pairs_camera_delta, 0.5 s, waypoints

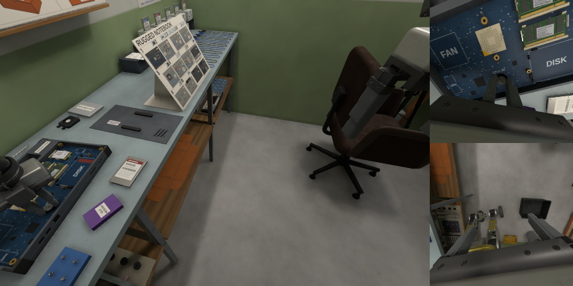R 257 -22 257, 0 69 73, 100 -2 2, 110. L -417 155 440, 0 69 72, 62 -57 54, 19. Base. Camera 1311, 0 -69 -72

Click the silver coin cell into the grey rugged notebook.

R: position x=+0 y=+0 z=+0 | L: position x=+0 y=-1 z=+0 rotation rx=+0.1 ry=+0.0 rz=+0.0 grip=+15 | base forward=+0 left=+0 turn_left=+0.0
